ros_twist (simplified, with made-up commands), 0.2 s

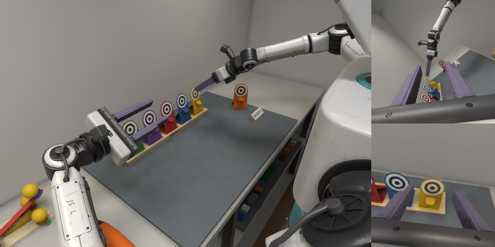R 682 -386 980, 78 0 -63, 0 -100 0, 84. L 519 69 1099, 0 -100 1, -84 -1 -54, 50. Base. Camera 102 443 1412, 54 -65 -53, -77 -64 -1

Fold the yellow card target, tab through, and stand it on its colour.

right_twist: {linear: {x: -0.122, y: -0.003, z: 0.109}, angular: {x: 0.00, y: 0.00, z: 0.00}}
right_gripper: {position: 0.084}
left_twist: {linear: {x: 0.000, y: 0.000, z: 0.000}, angular: {x: 0.00, y: 0.00, z: 0.00}}
left_gripper: {position: 0.050}
cmd_vel: {linear: {x: 0.000, y: 0.000}, angular: {z: 0.00}}
